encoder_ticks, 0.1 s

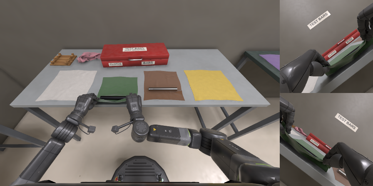R joints 37 17 -81 112 -44 -75 79, 442 61 904, 72 15 -68, 66 14 74, 0, tips 13 43 125, 18 52 126, 4 50 127, -12 47 121, -28 48 110. L joints -17 38 -5 125 -7 -18 41, 440 251 904, 72 -15 -68, -66 14 -73, 0, tips 13 -43 125, 21 -51 126, 3 -49 126, -13 -47 122, -28 -49 109. Torso joints 309. Base. Head 0 49. Camera 82 1 1395, 64 0 -77, 0 -100 0
2465,2241,1125,3319,1547,1195,2949,0,13,43,125,18,52,126,4,50,127,-12,47,121,-28,48,110,1858,2477,1995,3473,1963,1839,2514,0,13,-43,125,21,-51,126,3,-49,126,-13,-47,122,-28,-49,109,309,0,0,2048,2048,2601

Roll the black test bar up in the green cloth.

2486,2240,1152,3332,1633,1191,2905,0,17,69,115,20,35,119,5,41,122,-12,47,121,-28,48,110,1904,2549,1958,3482,2000,1769,2553,0,18,-66,114,20,-37,120,4,-42,122,-13,-47,122,-28,-49,109,309,0,0,2048,2048,2601
